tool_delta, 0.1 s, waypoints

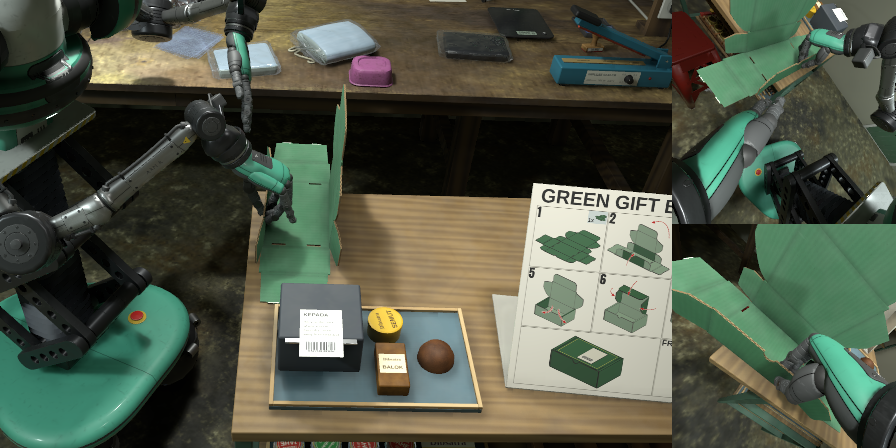R -77 780 973, -3 100 0, 99 3 14, 0, tips 16 37 123, 21 50 125, 4 48 122, -12 46 122, -27 88 110. L -219 694 1227, -73 47 -50, -68 -55 48, 30, tips 56 -103 75, 26 -143 97, 4 -153 103, -17 -144 98, -40 -121 87. Base. Camera 1639, 4 64 77, 100 -6 0

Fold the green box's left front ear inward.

R499499513501500500501t504529485i497480490m500496498r501496498l500501500 L487456518500499500501t500499499i500500501m500501501r500500499l500498498 B500501500
